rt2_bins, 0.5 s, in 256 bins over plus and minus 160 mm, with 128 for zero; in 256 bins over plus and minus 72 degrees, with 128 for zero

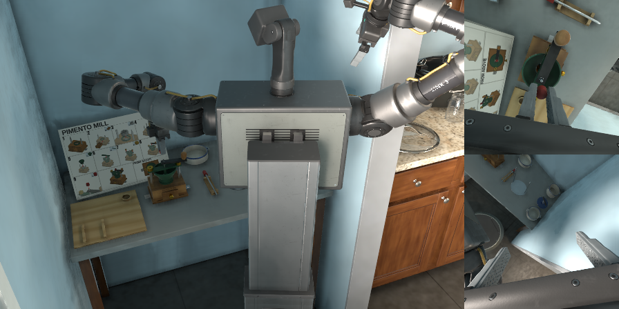R 217 -225 714, 52 20 -83, 85 -22 48, 110. L 424 454 216, 0 0 -100, -84 -54 0, 17. Base. Camera -1101 55 1201, 83 6 -55, 6 -100 -3

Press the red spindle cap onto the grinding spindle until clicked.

0 128 128 128 128 128 128 0 129 127 104 128 128 128 255 128 128 128
